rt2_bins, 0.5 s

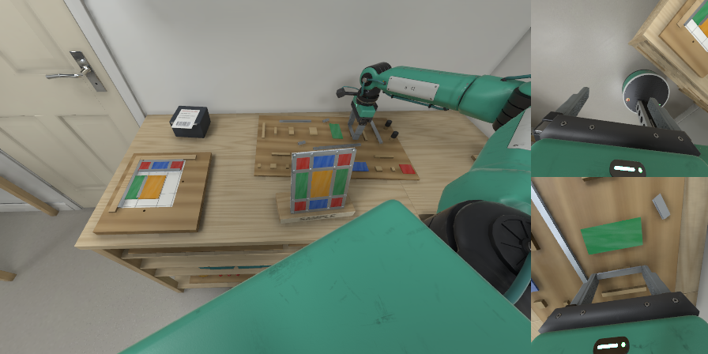R 527 -650 31, 0 0 -100, 86 -50 0, 81. L 384 401 274, 0 0 -100, 0 -100 0, 110. Base. Head -28 52. Camera 120 -36 549, 54 -29 -79, -47 -88 0

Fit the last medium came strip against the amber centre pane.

0 130 145 164 128 128 128 90 128 128 128 128 128 128 0 128 128 128 128 128
